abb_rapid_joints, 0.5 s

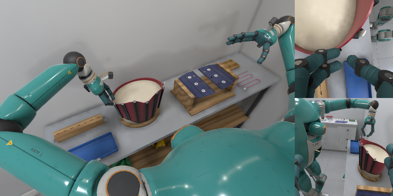R joints 46 61 12 72 143 -115 25, 400 -346 413, -22 96 -16, 97 24 10, 126, tips 0 -75 146, 12 74 147, -12 74 147. L joints 89 75 -69 98 -66 80 -139, 470 223 246, -6 -32 -94, -100 2 6, 9, tips 0 13 145, 12 -14 146, -12 -11 146. Torso joints 471. Base. Camera -42 191 804, 64 -17 -75, -31 -95 -4
T_ROB_R: MoveAbsJ [45.7,61.0,11.9,72.0,143.1,-115.2,25.2], vmax, fine, tool0;
T_ROB_R: g_MoveTo 126.1;
T_ROB_R: Set_thumb [0.0,-74.9,145.6];
T_ROB_R: Set_index [11.5,73.6,146.7];
T_ROB_R: Set_middle [-11.5,73.6,146.7];
T_ROB_L: MoveAbsJ [88.6,74.9,-69.0,98.1,-66.2,79.6,-138.6], vmax, fine, tool0;
T_ROB_L: g_MoveTo 8.8;
T_ROB_L: Set_thumb [0.0,13.4,144.9];
T_ROB_L: Set_index [11.5,-14.3,145.8];
T_ROB_L: Set_middle [-11.5,-10.7,146.2];
Set_torso [471.0];
Set_base [0.0,0.0,0.0];

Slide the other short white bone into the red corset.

T_ROB_R: MoveAbsJ [45.8,61.2,12.2,72.4,143.4,-115.0,25.5], vmax, fine, tool0;
T_ROB_L: MoveAbsJ [98.1,79.5,-66.0,102.3,-59.0,87.4,-132.5], vmax, fine, tool0;
T_ROB_L: g_MoveTo 52.7;
T_ROB_L: Set_thumb [0.0,34.7,145.5];
T_ROB_L: Set_index [11.5,-34.9,146.4];
T_ROB_L: Set_middle [-11.5,-34.2,146.4];
Set_torso [469.4];
Set_base [0.1,0.2,0.0];
